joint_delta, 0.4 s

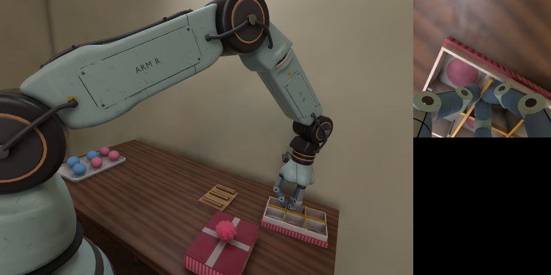R joints 28 49 77 9 50 48, 503 -274 40, -2 6 -100, 15 -99 -6, 0, tips 0 -10 146, 6 4 146, -5 4 146. Torso joints 260. Base. Camera -124 -356 435, 80 50 -33, 55 -83 7

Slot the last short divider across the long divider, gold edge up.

R500500501500498500508t500495500i505503500m496503500 B500500500
